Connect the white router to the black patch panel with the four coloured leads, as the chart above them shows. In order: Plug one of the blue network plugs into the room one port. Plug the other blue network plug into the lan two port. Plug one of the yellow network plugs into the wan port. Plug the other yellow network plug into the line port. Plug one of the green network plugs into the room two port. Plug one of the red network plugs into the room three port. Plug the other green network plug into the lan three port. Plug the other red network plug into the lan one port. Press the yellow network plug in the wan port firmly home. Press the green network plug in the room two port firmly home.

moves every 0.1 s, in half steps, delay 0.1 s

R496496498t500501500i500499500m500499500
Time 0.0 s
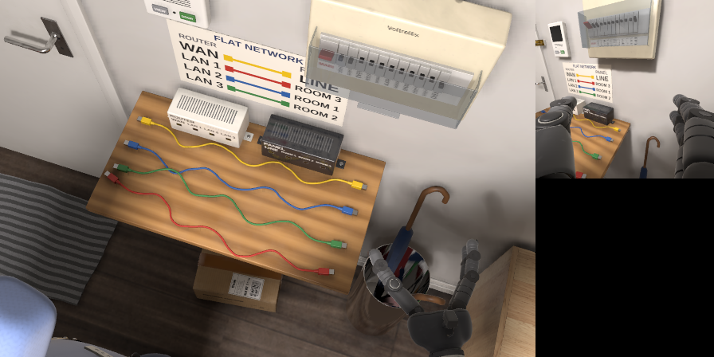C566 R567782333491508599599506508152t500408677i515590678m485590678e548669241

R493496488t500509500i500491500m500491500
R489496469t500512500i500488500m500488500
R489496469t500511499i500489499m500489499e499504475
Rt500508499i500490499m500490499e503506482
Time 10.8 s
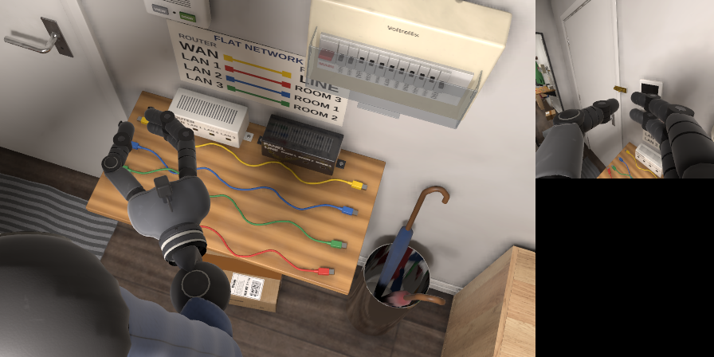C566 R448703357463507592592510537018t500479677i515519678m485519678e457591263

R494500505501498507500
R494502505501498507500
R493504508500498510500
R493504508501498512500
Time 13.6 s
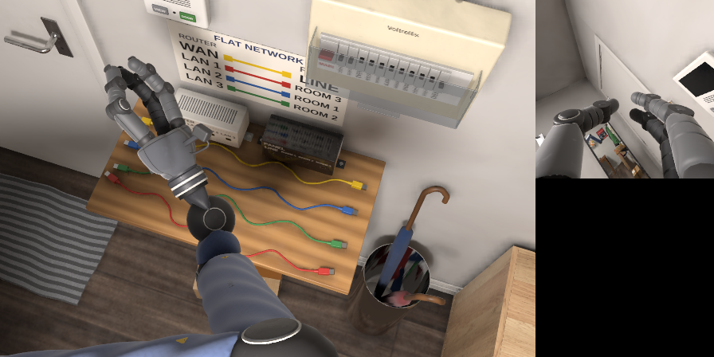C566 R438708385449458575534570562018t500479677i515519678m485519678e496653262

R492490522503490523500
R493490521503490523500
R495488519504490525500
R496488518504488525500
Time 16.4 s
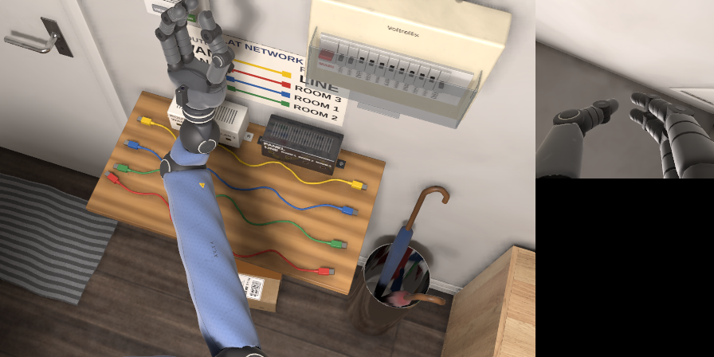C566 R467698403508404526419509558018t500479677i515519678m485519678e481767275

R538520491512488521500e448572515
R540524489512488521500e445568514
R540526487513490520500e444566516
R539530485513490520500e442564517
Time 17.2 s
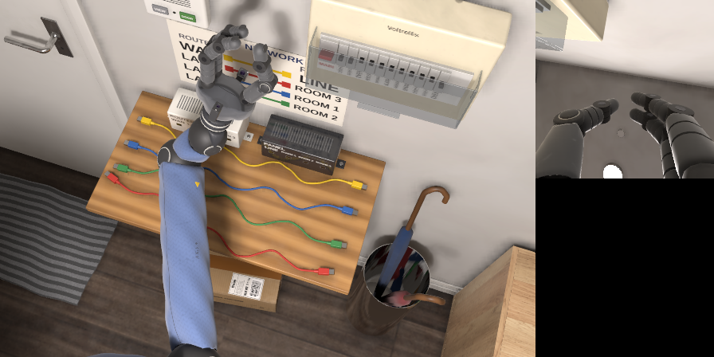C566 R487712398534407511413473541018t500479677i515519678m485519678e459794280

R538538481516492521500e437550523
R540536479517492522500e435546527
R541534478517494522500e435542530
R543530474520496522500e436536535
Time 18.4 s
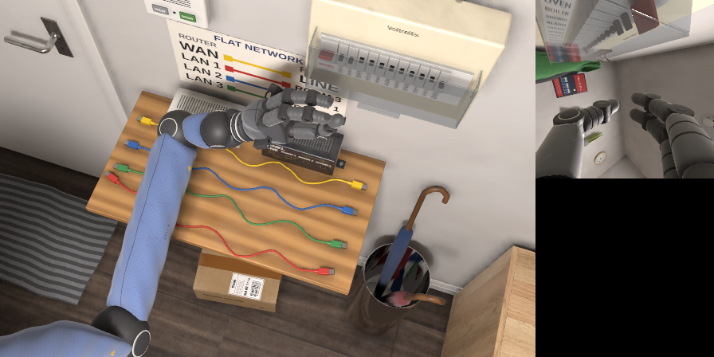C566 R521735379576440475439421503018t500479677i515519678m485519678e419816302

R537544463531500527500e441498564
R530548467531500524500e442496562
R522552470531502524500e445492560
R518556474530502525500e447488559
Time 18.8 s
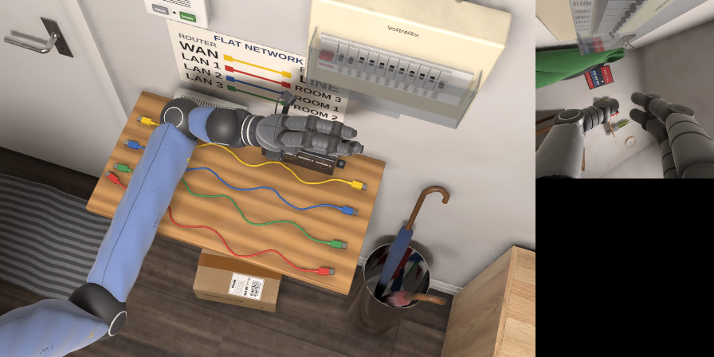C566 R530747372585462464454413483018t500479677i515519678m485519678e406816314

R513560477528500524500e447488556
R507562479528502524500e449486555
R501564482527502522500e452484552
R497564487526502520500e454482548
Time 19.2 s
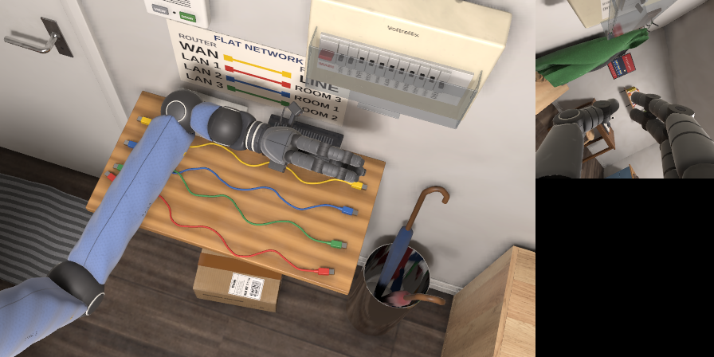C566 R533762367589486457469411465018t500479677i515519678m485519678e394814325

R493566491526502520500e456482547
R488564494525502519500e457480546
R485562497523502517500e457480543
R483562498523502517500e461478541
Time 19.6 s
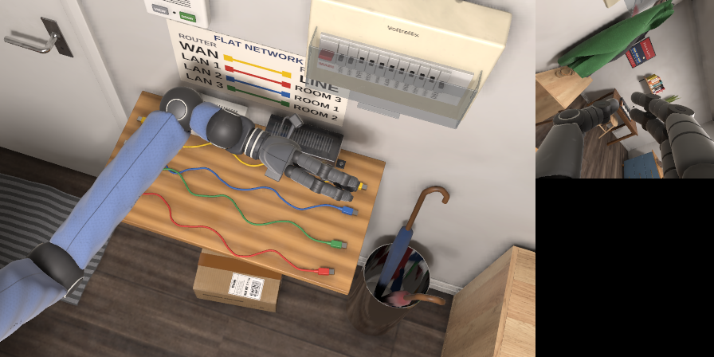C566 R532778365589507455481416449018t500479677i515519678m485519678e383811334

R482562499523504517500e464478538
R480558500522504516500e467476539
R477558503522504516500e467478536
R478556504524502514500e470478533
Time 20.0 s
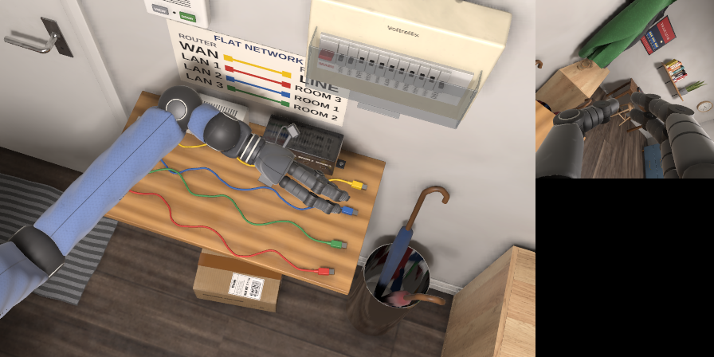C566 R528793366586525456489424436018t500479677i515519678m485519678e373808341

R482552503525502513500e473478531
R487546503526504510500e480476530
R491540502525504509500e485478527
R499532498525504506500e492482522
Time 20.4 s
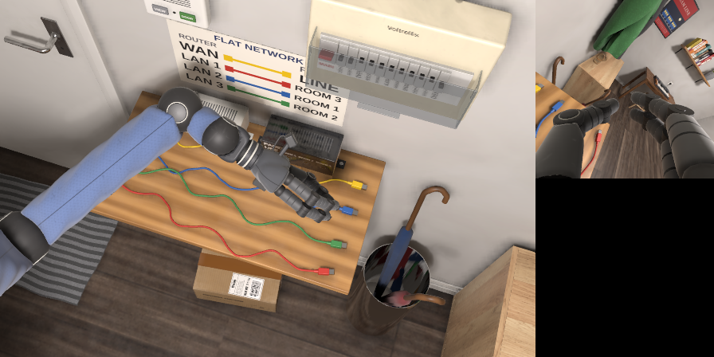C566 R525805367582540460493437423018t500479677i515519678m485519678e366803347

R503526498525504506500e498484520
R506520495524502504500e501486517
R508514494521502501500e503488513
R511508494518504501500
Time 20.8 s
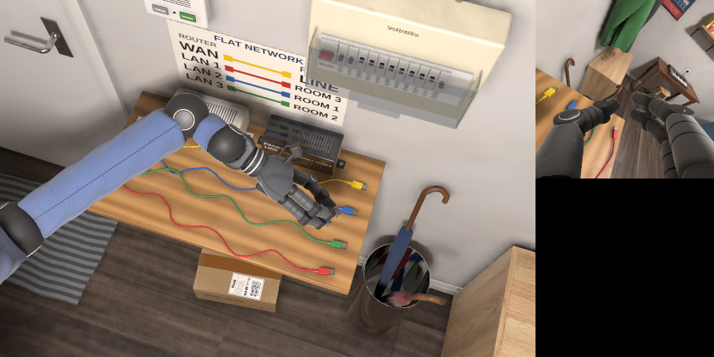C566 R526812367580550466493452413018t500479677i515519678m485519678e364800351

R511506494518504501500
R509506493516502501500
R508502494513502500500
R505500494510502500500
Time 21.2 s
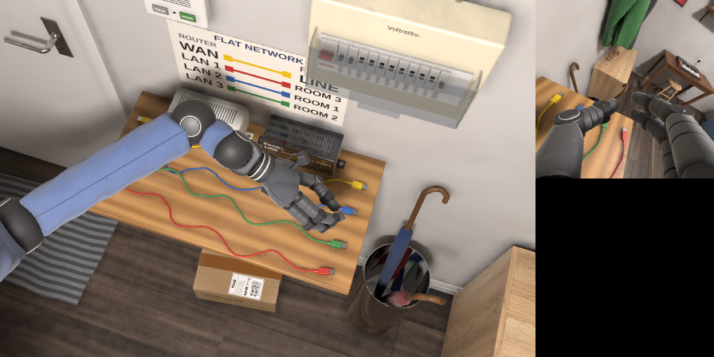C566 R529814366578555471491464407018t500479677i515519678m485519678e365799353

R504500495509502498500e503494508
R502500496507500499500
R502498499
hold
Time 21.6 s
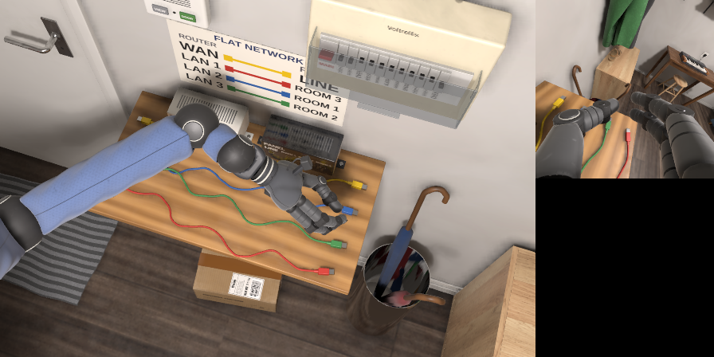C566 R530815366578556473490468406018t500479677i515519678m485519678e364798354

R498496497502502499500
R498496497
R498496497500500500500
hold
R498498501
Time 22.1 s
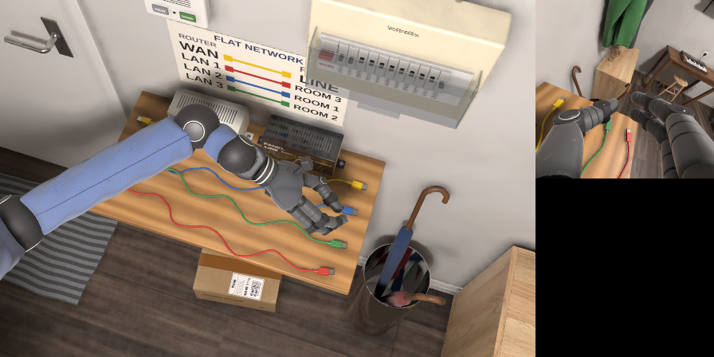C566 R530815366578556473489469406018t500479677i515519678m485519678e364798354

R504506512
R510516525
R517532538500498500500
R520546545
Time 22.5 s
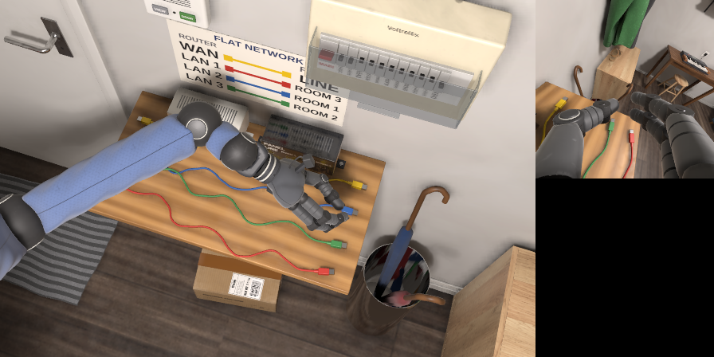C566 R532817369578556473489469406018t500479677i515519678m485519678e366797354

R520558545
R517564542
R515570539
R513570533503496500500
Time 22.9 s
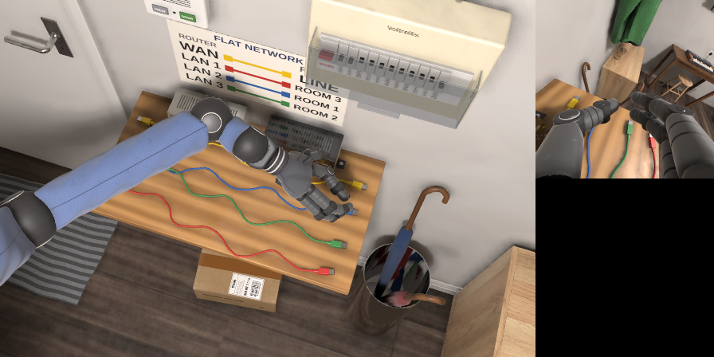C566 R537831379578556473490468406018t500479677i515519678m485519678e371796355

R510562525
R505550519
R503532513
R501518507
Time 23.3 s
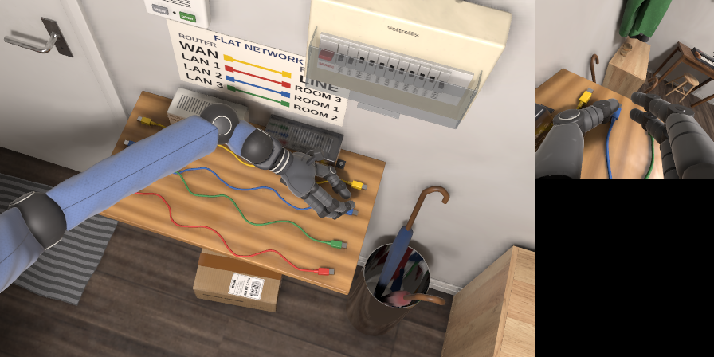C566 R539847386579556474491469405018t500479677i515519678m485519678e376796355

R498508501500498500500
hold
R499496498
hold
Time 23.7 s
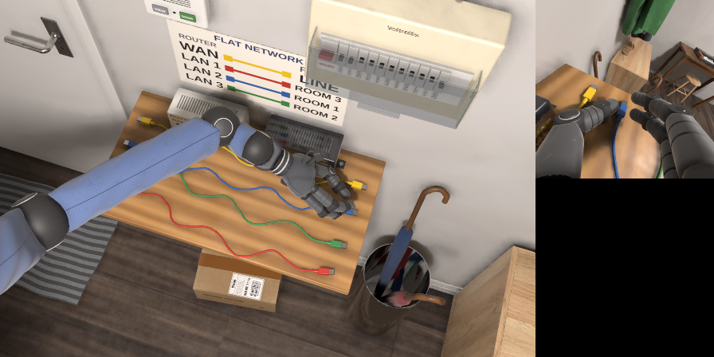C566 R540849387579556474492469405018t500479677i515519678m485519678e377797354

hold
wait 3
R496492495
hold
hold
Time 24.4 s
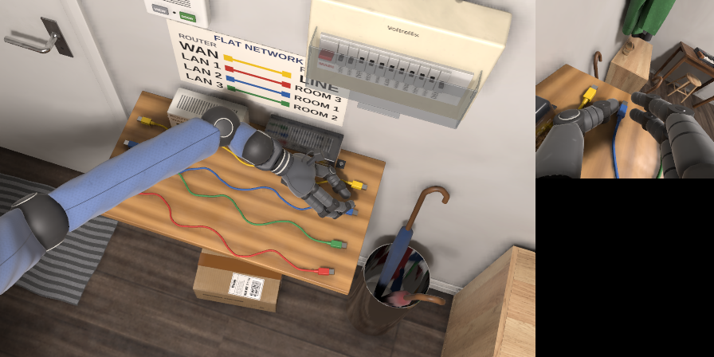C566 R540848387579556475492469405018t500479677i515519678m485519678e376797354

hold
R502510493500502500500
R506524488502504499500
R505526491
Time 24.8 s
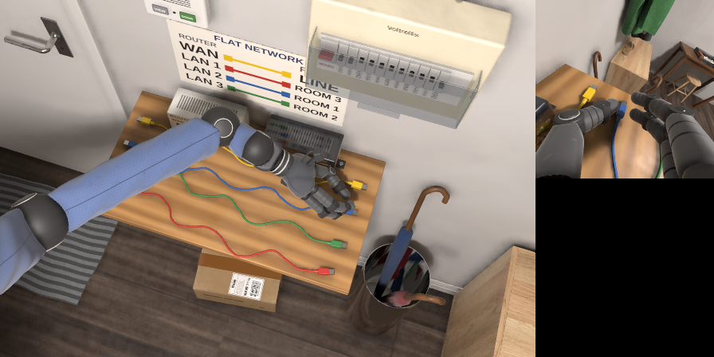C566 R540849386579556474491469405018t500479677i515519678m485519678e377797354

R501518494
R498510497500500500500
R496504498
R497500500
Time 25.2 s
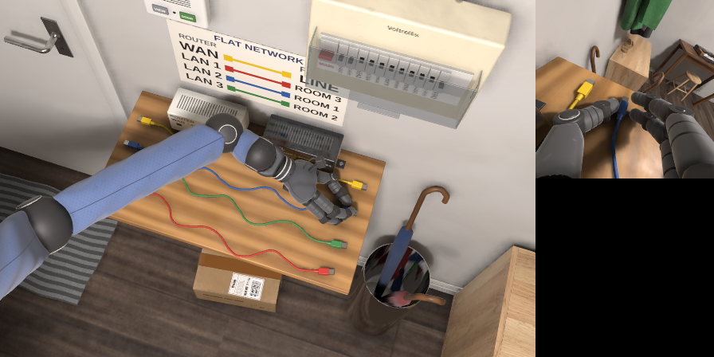C566 R541855385579556473490469405018t500479677i515519678m485519678e379797353

hold
hold
Rt500504500i500496500m500496500
Rt500505500i500495500m500495500
Rt500505500i500495500m500495500
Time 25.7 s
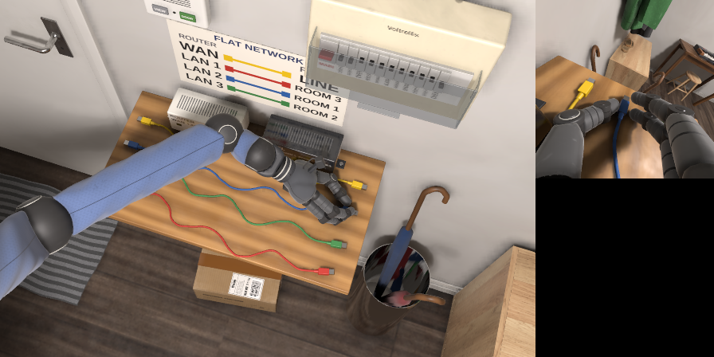C566 R541855385579556473490469405016t500480677i515519678m485519678e379797353

Rt500505500i500495500m500495500
Rt500501500i500495500m500499500
Ri500495500
Rt500499499i500495500m500500499
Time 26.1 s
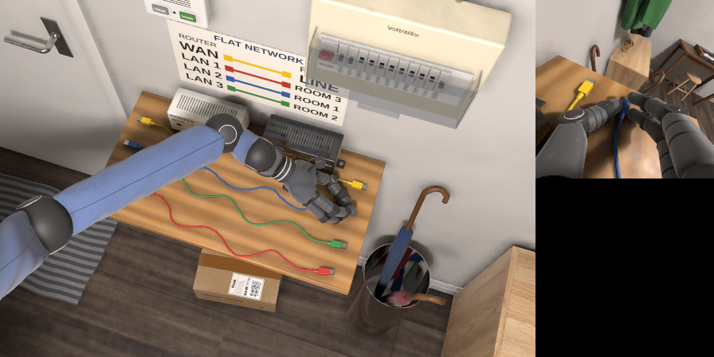C566 R541855385579556473490469405007t500485677i515512678m485516679e379797353

Rt500504498i500499499m500496498
Rt500509497i500496498m500492498
Rt500514495i500493496m500489496
R498494497t500513495i500493497m500487496
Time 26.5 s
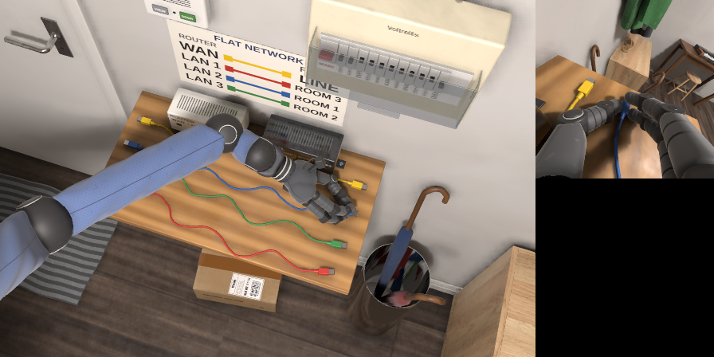C566 R541855385579556473490469405003t500487676i515508677m485516678e379797353

R499484498t500509496i500496498m500488495
R499470498500498500500t500504499i500502501m500490497
R498458494500488500500t500502499i500504501
R496456488500478500500t500503499m500491497
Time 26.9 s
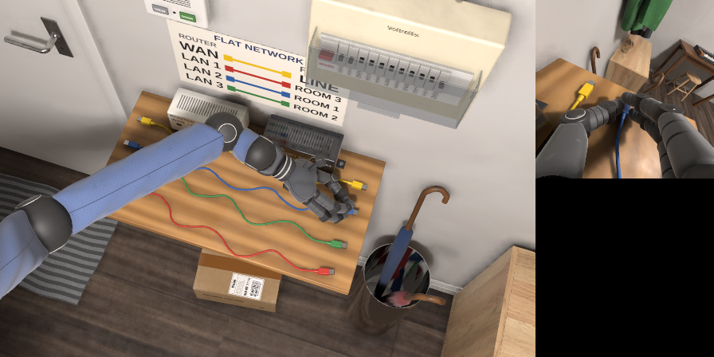C566 R541852385579556474491469405000t500488676i515503675m485517679e378797353

R495468491502482499500t500505498i500501501
hold
R500496500t500505498
hold
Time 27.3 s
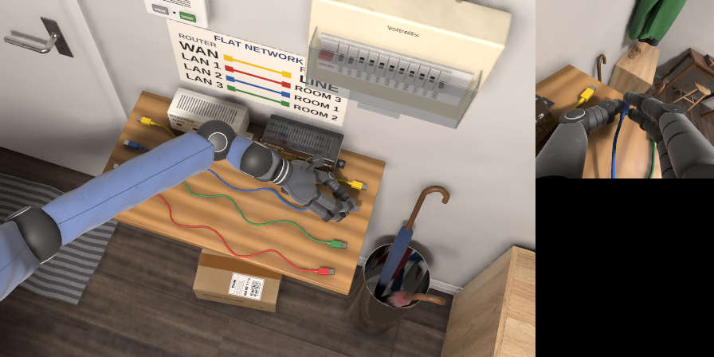C566 R540846384581556483501470405002t500487676i515506676m485516679e373802349

hold
Ri500501500
R494490489499494498500
R490482477497486500500
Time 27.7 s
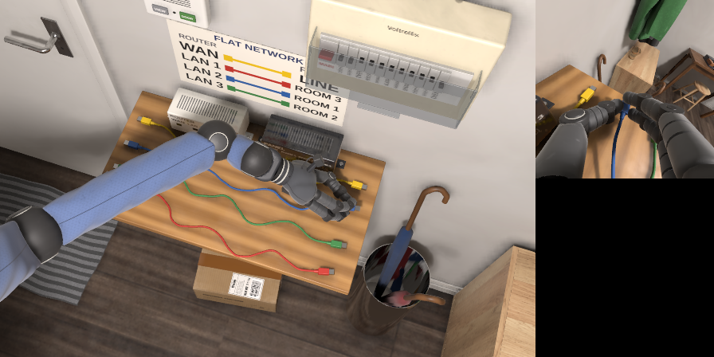C566 R541847385581556483501469405002t500487676i515506676m485516679e373802349

R483474468497476500500i500499500
R475466461499468498500i500500499
R467466454498464497500i500499500
R461468457498462497500t500507497i500499499m500490496e459556411
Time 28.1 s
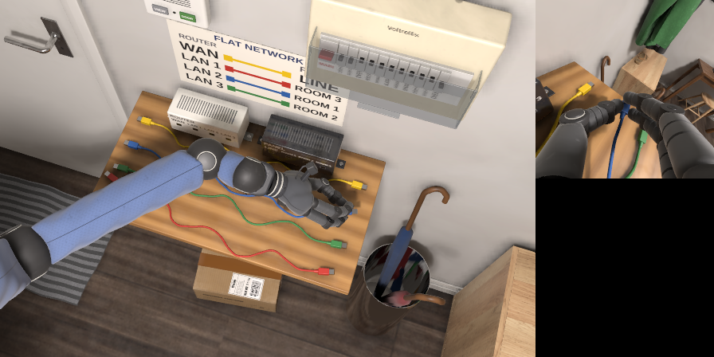C566 R536841378583555499520467408002t500487676i515506676m485516679e362813335

R458472462498462497500t500508497i500498500m500489496
R454476467498460497500t500509496i500497499m500488495
R450478471496460498500t500510496i500497499m500487495
R446480476498462497500t500511495i500496498m500486494
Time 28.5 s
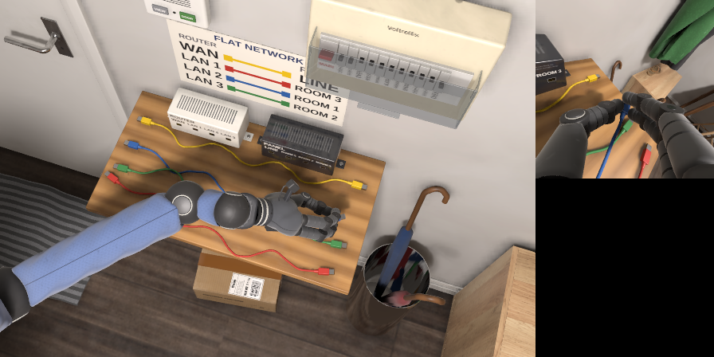C566 R528836372582554518542465416000t500487676i515505676m485516679e355821320

R444484483498462497500
R443488488499460498500m500485494e474526421
R444492496499460498500e495532402
R442498504499460498500e508530403
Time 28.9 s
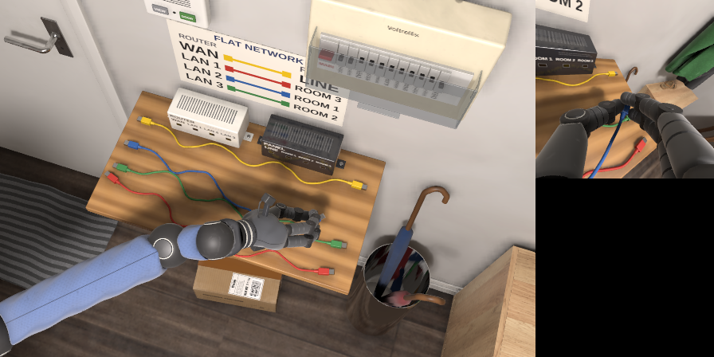C566 R514832369573554541566461435000t500488676i515502675m485516679e347829297

R447502513499460498500e523524409
R451508525499458498500e532516437
R460514536499458498500
R469518544499458498500
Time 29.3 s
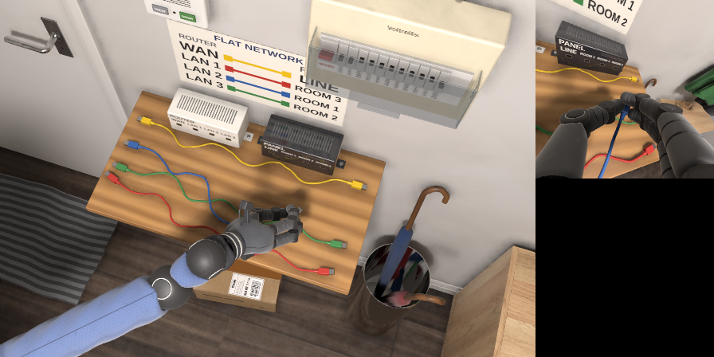C566 R504833372561555557579459455000t500488676i515502674m485516679e350832284

R478518550497458500500
R485522549498458501500
R494522555498464501500
R503526566500472503500
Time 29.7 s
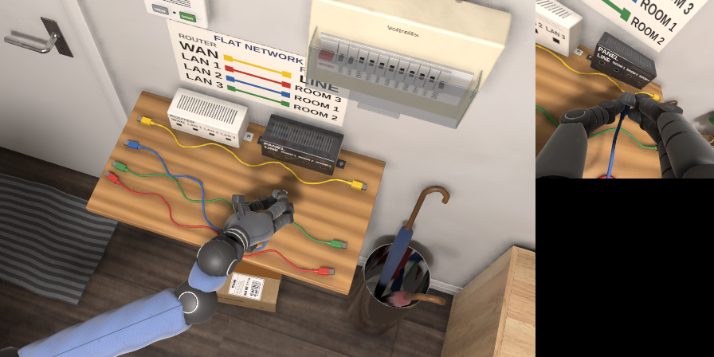C566 R499838383543556571588456481000t500488676i515502674m485516679e361833284

R508528572500480503500
R510526565
R509518551
R509510534
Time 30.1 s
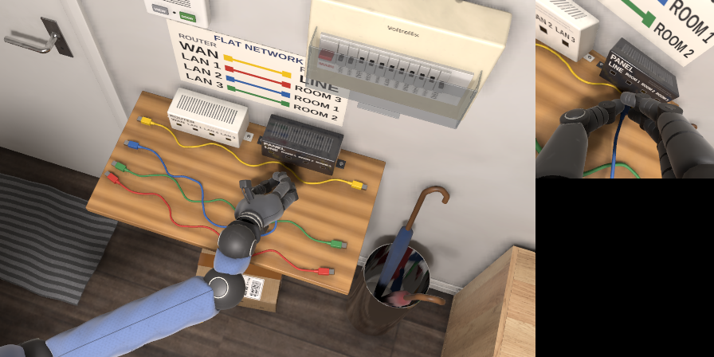C566 R500846400532557576590457494000t500488676i515502674m485516679e374831289

R505504519
R501500507t500508497i500499500
Rt500504499i500503501m500489495
Rt500503500i500504502m500490496
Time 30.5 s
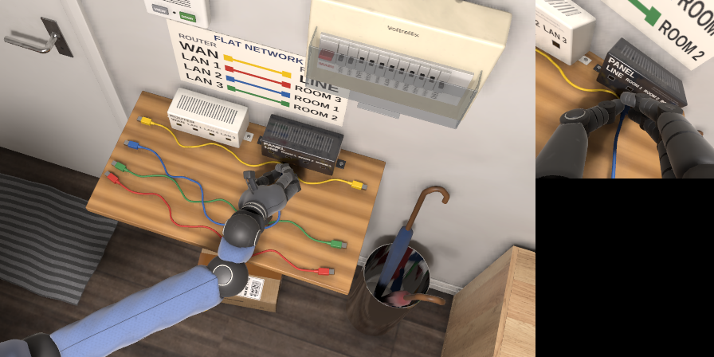C566 R502847403532557576590457494000t500488676i515502675m485516679e375831291

Rt500503499
Rt500505498
hold
R499496498
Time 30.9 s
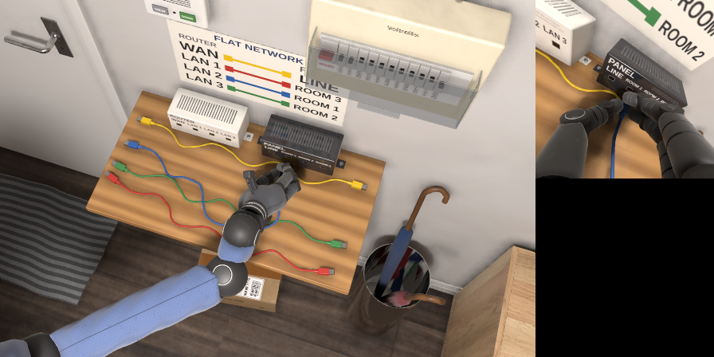C566 R501847403532557576590457494002t500486677i515506676m485515678e375831291

hold
R500496503500498503500
R501496512500494513500
R504496515498494514500
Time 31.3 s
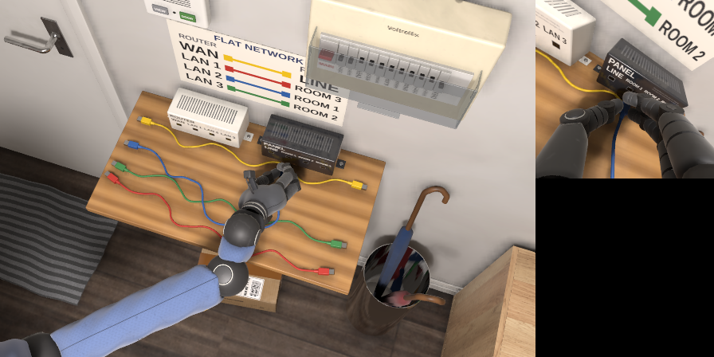C566 R501847404530558576591459495002t500486677i515506676m485515678e378830293

R505496514499496508500t500506497i500499499m500490496
R503496510t500505498i500500499m500491497
R502494509498500501500e509494515
R501494507i500501501
